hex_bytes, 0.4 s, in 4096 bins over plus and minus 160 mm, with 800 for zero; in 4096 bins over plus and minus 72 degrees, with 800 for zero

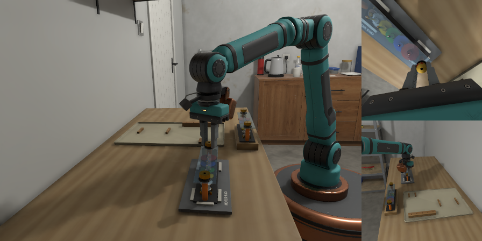R 75 277 714, 0 100 0, -75 0 66, 24. Camera 1160, -1 27 96, 100 5 0

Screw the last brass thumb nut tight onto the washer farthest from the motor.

8068048077FE807381A58
